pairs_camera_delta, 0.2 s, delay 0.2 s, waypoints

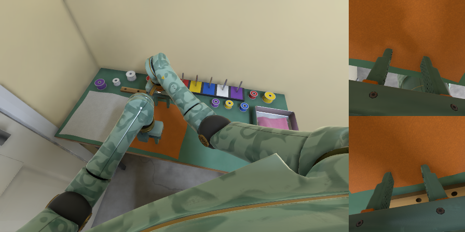R -54 -54 701, 0 55 84, -97 -19 12, 45. L -96 92 606, 0 54 84, 98 17 -11, 46. Base. Head -20 57. Camera 595, 0 -54 -84

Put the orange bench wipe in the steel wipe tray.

R: position x=+0 y=+9 z=+13 rotation rx=+0.1 ry=+0.2 rz=+0.1 | L: position x=-2 y=+9 z=+13 rotation rx=-0.1 ry=+0.2 rz=-0.3 | base forward=+0 left=+0 turn_left=+0.0 | head pan=-0.1 tilt=+0.0
